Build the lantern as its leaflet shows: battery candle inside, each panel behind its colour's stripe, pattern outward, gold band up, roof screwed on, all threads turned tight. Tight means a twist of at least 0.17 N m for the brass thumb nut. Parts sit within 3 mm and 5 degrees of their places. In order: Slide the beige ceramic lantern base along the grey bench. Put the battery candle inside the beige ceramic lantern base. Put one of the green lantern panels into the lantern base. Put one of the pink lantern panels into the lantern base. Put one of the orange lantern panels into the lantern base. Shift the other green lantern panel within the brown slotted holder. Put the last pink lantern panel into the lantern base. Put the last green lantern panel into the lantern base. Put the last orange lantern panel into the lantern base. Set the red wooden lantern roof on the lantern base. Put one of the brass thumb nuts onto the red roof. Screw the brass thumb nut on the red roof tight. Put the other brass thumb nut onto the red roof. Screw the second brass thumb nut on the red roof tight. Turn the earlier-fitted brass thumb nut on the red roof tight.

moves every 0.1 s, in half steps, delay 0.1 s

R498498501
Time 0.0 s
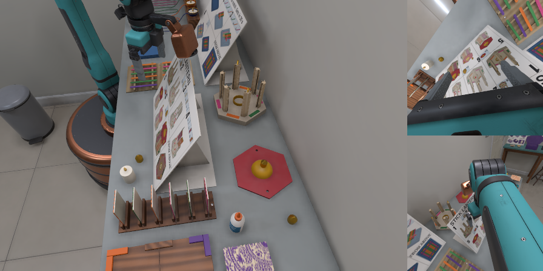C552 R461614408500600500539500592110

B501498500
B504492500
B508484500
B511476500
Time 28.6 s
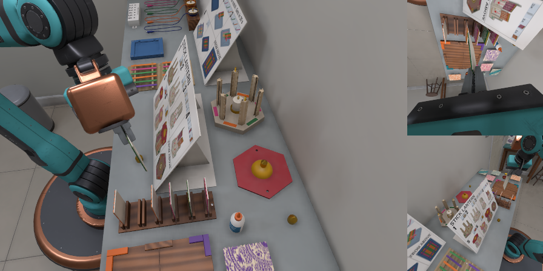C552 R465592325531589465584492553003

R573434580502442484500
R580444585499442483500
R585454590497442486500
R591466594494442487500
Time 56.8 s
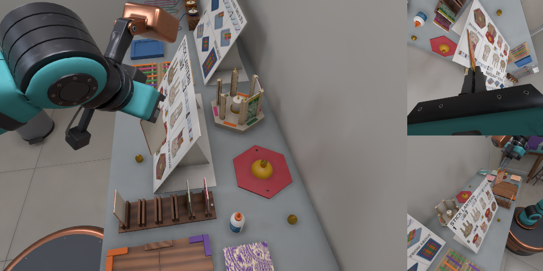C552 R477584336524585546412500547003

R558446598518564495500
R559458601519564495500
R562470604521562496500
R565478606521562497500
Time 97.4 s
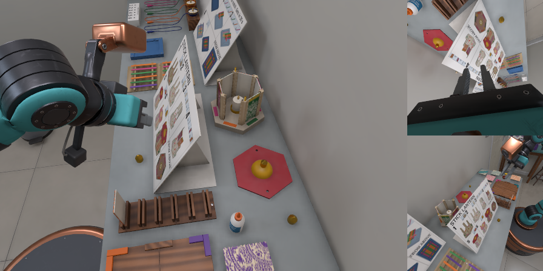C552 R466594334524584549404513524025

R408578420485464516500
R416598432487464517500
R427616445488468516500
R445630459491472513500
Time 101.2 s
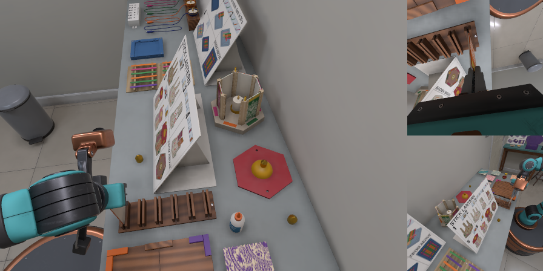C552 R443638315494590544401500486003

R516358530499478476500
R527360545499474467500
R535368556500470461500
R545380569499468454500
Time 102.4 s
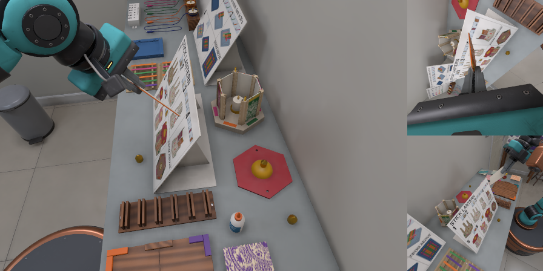C552 R470581351530587540445549433003

R601482608482466498500
R601494604484474512500
R602502599486482520500
R598514592487488530500
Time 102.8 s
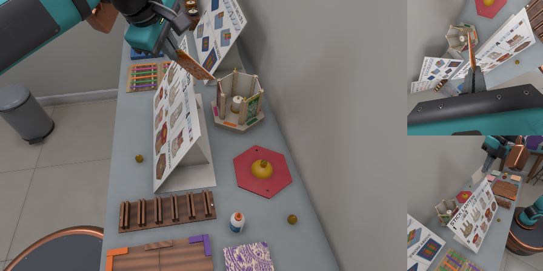C552 R488577371524591535462542417003

R595524583489490535500
R586534574490492542500
R580542563490494546500
R570554554487494550500
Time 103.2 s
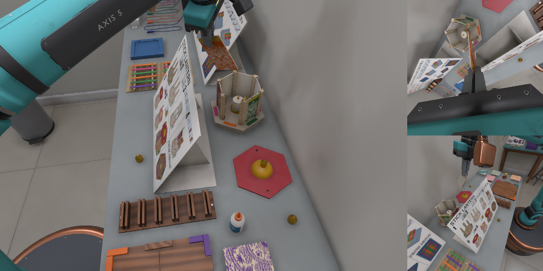C552 R505581386502596529462527412003

R563568546487492550500
R553584537489492547500
R541594527491494542500
R525590515494496529500
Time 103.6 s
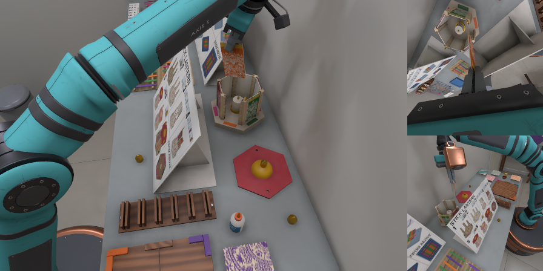C552 R518593396472594521460509409003

R511574506496498515500
R501544502498500505500
hold
hold
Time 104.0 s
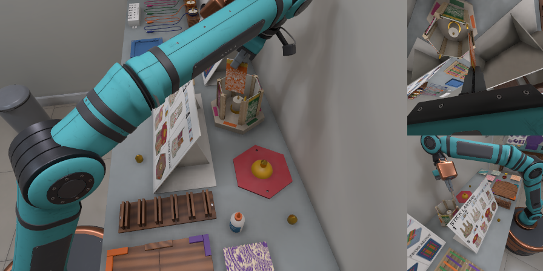C552 R521607398460590517461500408003

hold
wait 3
R497496497
R496496495
hold
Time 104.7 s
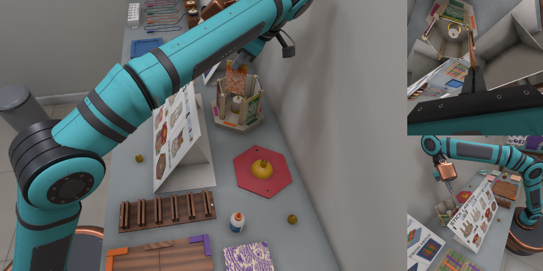C552 R522608398460590517461500408003

hold
hold
R497510499
R496524500
R496534500
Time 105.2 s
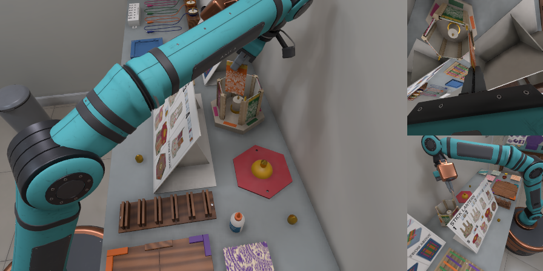C552 R521608398460590517461500408003

R497532499
R497520497
hold
hold
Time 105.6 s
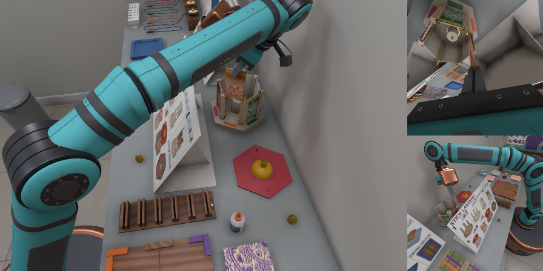C552 R521614398459590517461500408003

R497496499
hold
R497502499
R497524499
R497554499
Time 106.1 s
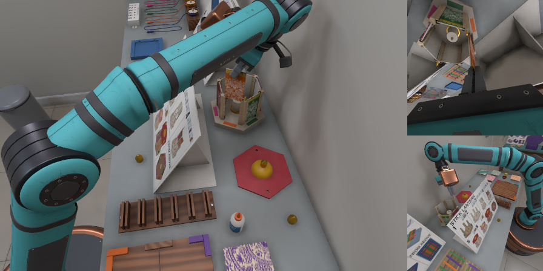C552 R521615398460590517461500408003

R497584499
R497598499
R497594499
R497580499
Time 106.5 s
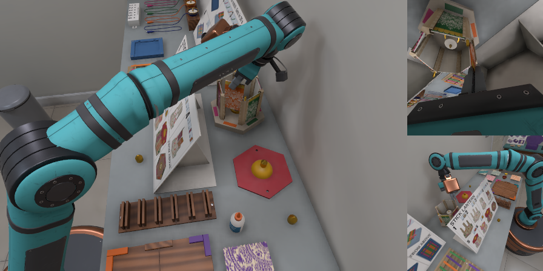C552 R521628398459590517461500408003

R497558499
R497540499
R497520499
hold
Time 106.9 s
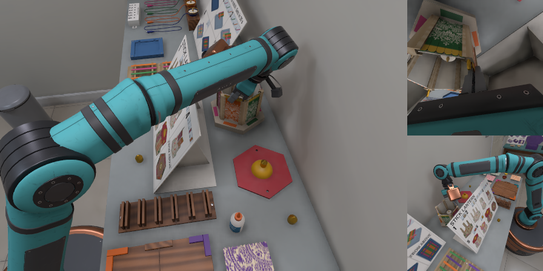C552 R521640398459590517461500408003

hold
hold
R499496498500500500519
hold
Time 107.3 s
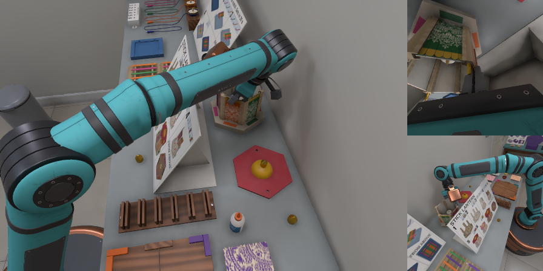C552 R521642398460590517461500408003

hold
R497498499
hold
hold
hold
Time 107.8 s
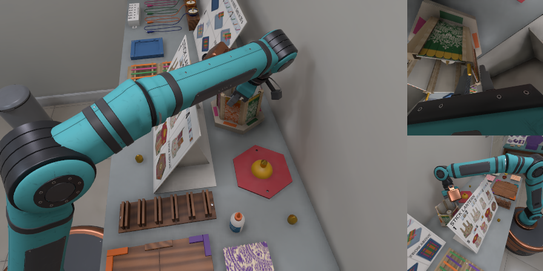C552 R521642398459590517461500408022

R497468499500500500520
R498442496499504498500
R506424489499520487500
R513430476498540477500
R521448462500558469500
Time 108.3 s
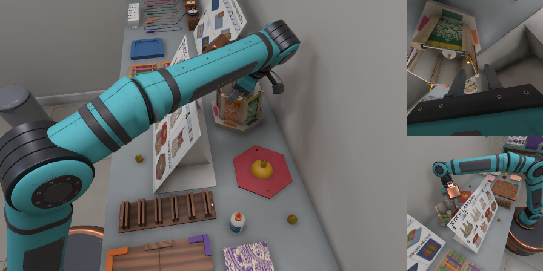C552 R522634397462591518458500409042

R528466449503566466500
R536486440510570466500
R537496433515570468500
R538504429520572472500
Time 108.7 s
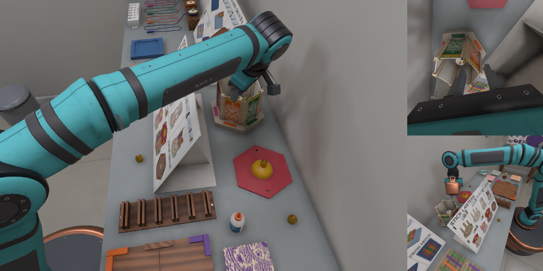C552 R527628389489595529428512432042

R537510426525572476500
R538516422530572480500
R536520420534572486500
R536526419539572494500
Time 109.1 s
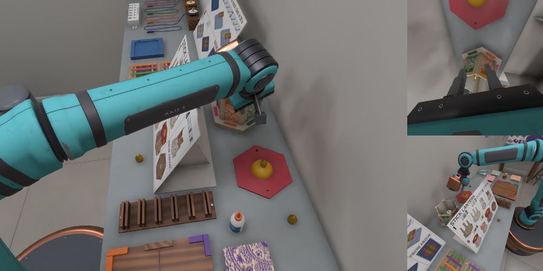C552 R534629377518590540409531472042

R534532418544572502500
R535542418550570510500
R531550419553568517500
R526566430552564521500
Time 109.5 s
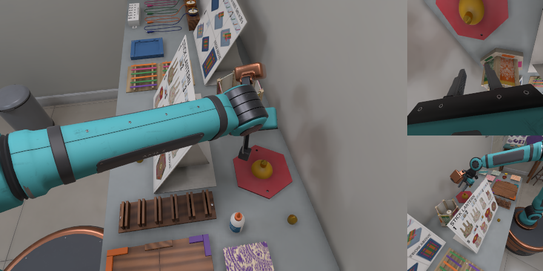C552 R541635363537578550407530522042

R520576444547556524500
R512576464536542519500
R507564478525528512500
R501538492514514504500
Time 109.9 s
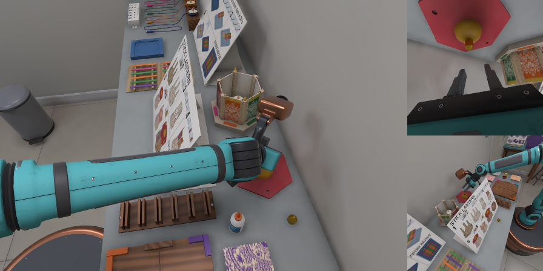C552 R545648352546568557419505559042

R499516496506506500500
hold
hold
hold
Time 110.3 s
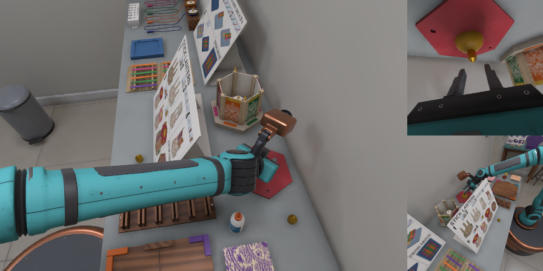C552 R546653351549565558423500564042

R497514500
R496532498
R497546500
R499542499
R499528499
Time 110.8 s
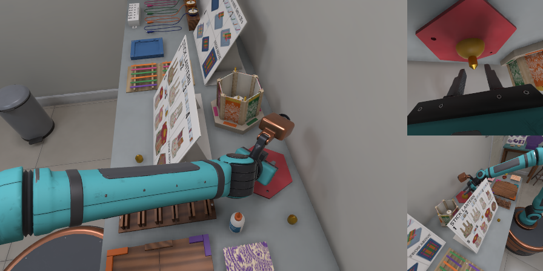C552 R545658351549566558423500564042

hold
hold
hold
R497496500500500500460
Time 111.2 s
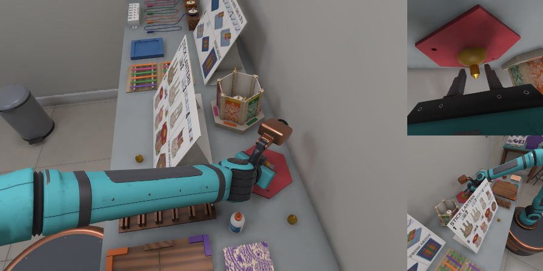C552 R545662351549566558423500564042

R497496500500500500460
R497496500500500500468
hold
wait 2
R497468500
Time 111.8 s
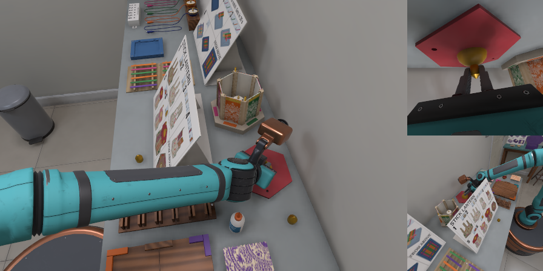C552 R545662351548566558423500564019

R496434501
R494388508497498500500
R492364518494496500500
R491350541492492500500
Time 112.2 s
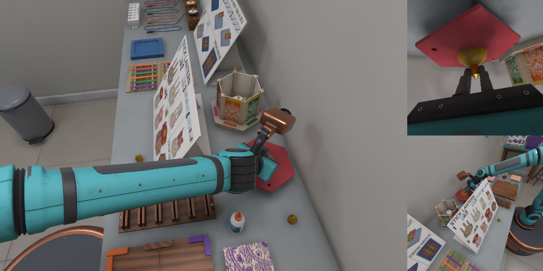C552 R545650352548566557423500564019

R490352563492492500500
R486366587492490499500
R479382608492490499500
R469402626494492499500
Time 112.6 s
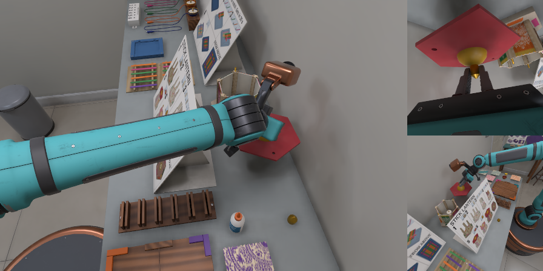C552 R543625364545570556420504559019

R463418640497494500500
R457438647503498500500
R455458651507502500500
R457486648513504497500
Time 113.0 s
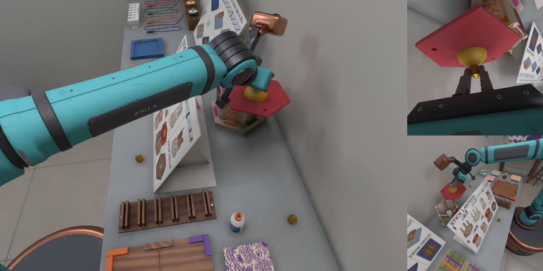C552 R537611389543571555418505557019

R464514637516506498500
R472540596514506499500
R480550555510504500500
R487536519
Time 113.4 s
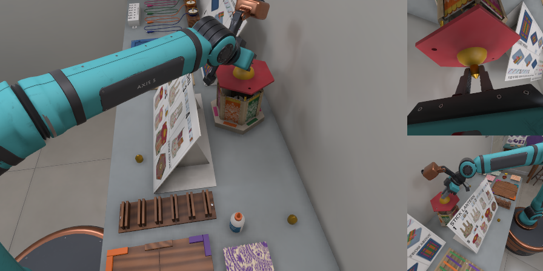C552 R531615412546567559421501561019

hold
hold
hold
R499508498
R497520500
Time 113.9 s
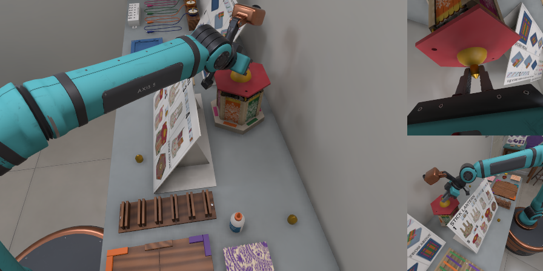C552 R530618413546566560421500561019

R497528500
R496528498
R497524497
R497524497500502500500
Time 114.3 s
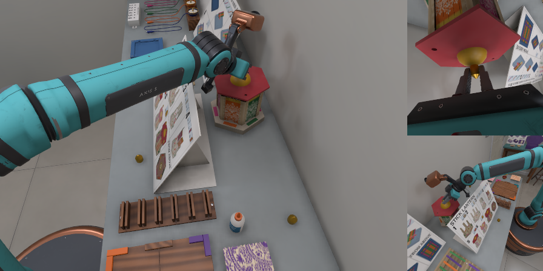C552 R530623413546566560421500561019

R499514498
hold
R497498500
hold
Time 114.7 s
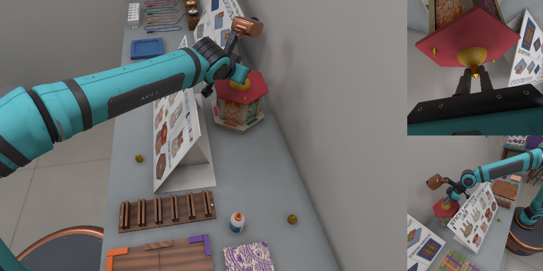C552 R530627413546566559421500561019

hold
R497498500500500500521
hold
hold
R497496497
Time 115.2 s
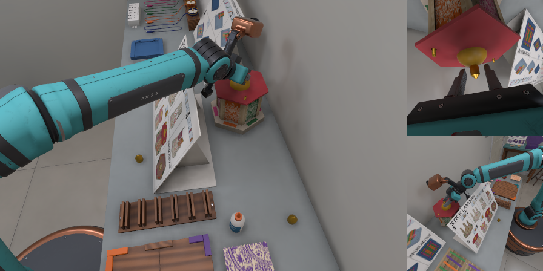C552 R530627413546566559421500562040

hold
hold
hold
R497472500499498498505
R499450496495496497500
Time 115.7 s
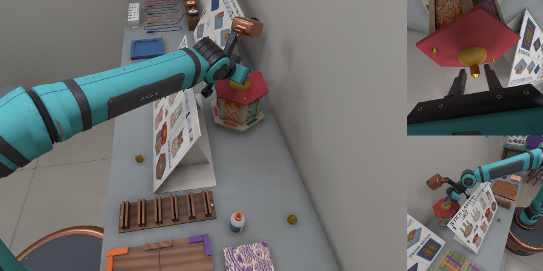C552 R530627413546566559421500561040

R504440480488490489500
R511452460480486480500
R520468435475480469500
R528480412469476463500
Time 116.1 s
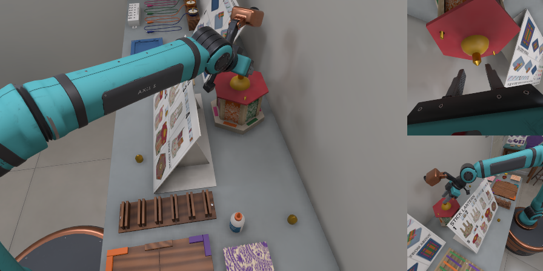C552 R532619410547567557418509557045

R537496387465472461500
R543508369460470461500
R544522358455470466500
R544532357452470473500
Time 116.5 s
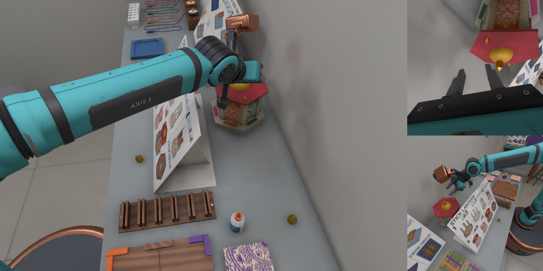C552 R538617392554566552416538538045

R544540358453468481500
R542546360452468488500
R539548364452468496500
R535552367452466504500
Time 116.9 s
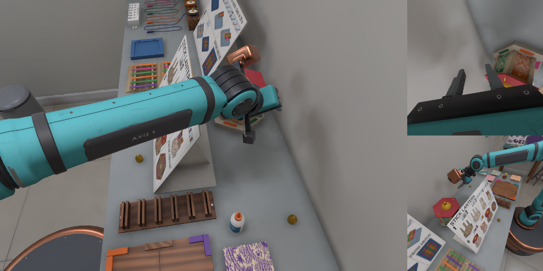C552 R546624366554572543418557506045

R533556372454466510500
R532560375454464515500
R529564379454464521500
R526564382456464526500
